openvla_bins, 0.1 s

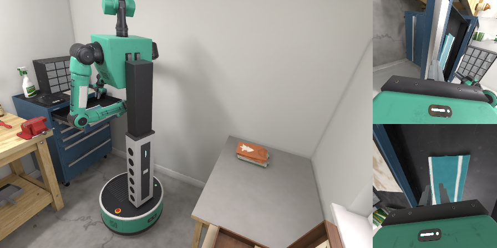R -850 -261 1881, -43 72 55, 81 57 -12, 22. L -644 -85 1650, -80 28 52, -44 -87 -21, 0. Base. Camera 1740, 10 -88 -47

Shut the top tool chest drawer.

126 126 128 128 128 128 50 127 135 132 129 127 131 0 128 128 128
